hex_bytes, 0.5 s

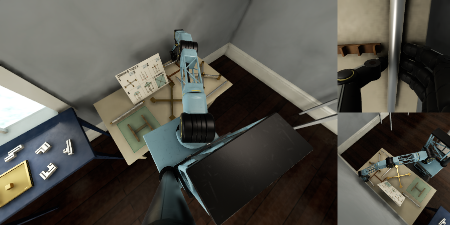R 92 933 1079, 0 100 0, -54 0 84, 23, tips 0 -23 174, 30 25 177, 0 23 177, -30 24 177. Base. Camera 1615, 0 91 41, 100 0 0

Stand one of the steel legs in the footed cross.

8017FE804800800800D6C8007DD8218007E480A8007E480C8007EF808800800800
